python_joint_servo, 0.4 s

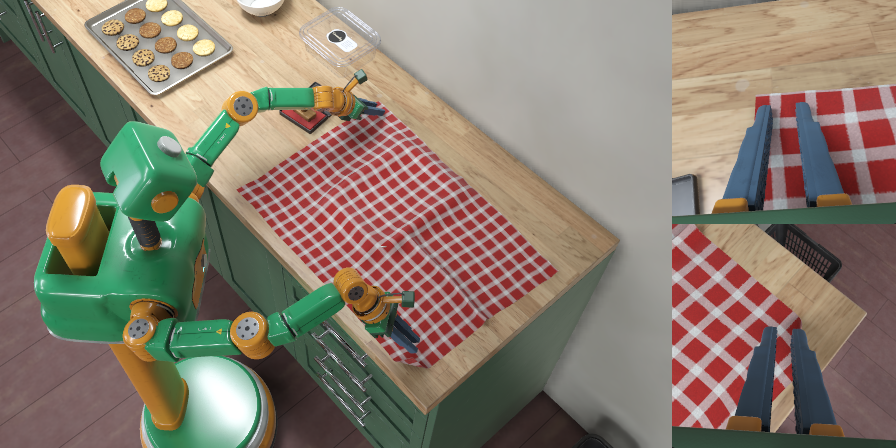R joints 103 7 -86 40 -109 78 44, 587 -115 978, 56 -9 -83, -17 -99 -1, 12. L joints -53 119 23 56 -89 33 45, 477 567 926, 54 51 -67, 68 -73 0, 20. Torso joints 714. Camera 519 -808 2439, -6 55 -83, 100 8 -2
right.servo_j([1.790, 0.119, -1.500, 0.705, -1.908, 1.356, 0.770])
right.gripper.move(0.012)
left.servo_j([-0.928, 2.079, 0.401, 0.984, -1.551, 0.569, 0.781])
left.gripper.move(0.020)
torso.move(0.714)

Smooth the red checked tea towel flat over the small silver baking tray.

right.servo_j([1.769, 0.048, -1.504, 0.592, -1.912, 1.320, 0.736])
left.servo_j([-0.962, 2.083, 0.418, 0.956, -1.517, 0.570, 0.750])
